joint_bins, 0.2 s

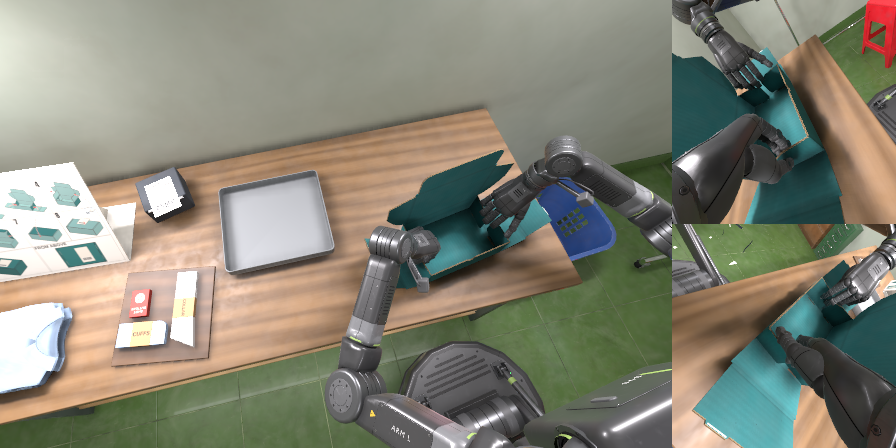R joints 60 33 -50 90 77 -93 -57, 491 -156 64, 11 -25 -96, -17 95 -26, 0, tips 65 96 79, 22 79 104, 5 84 111, -13 78 105, -32 69 91. L joints 47 34 -39 98 77 -83 -40, 461 119 49, -1 0 -100, -12 99 0, 0, tips 15 -39 124, 24 -52 125, 6 -54 125, -10 -43 56, -22 -42 51. Torso joints 254. Base. Camera 245 412 910, 41 -14 -90, -36 -93 -3

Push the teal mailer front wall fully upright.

128 128 128 128 128 128 128 0 128 128 128 129 128 128 128 128 128 128 128 128 128 128 128 128 128 128 128 128 128 128 0 128 128 128 128 128 128 128 128 128 128 128 128 128 128 128 128 128 128 128
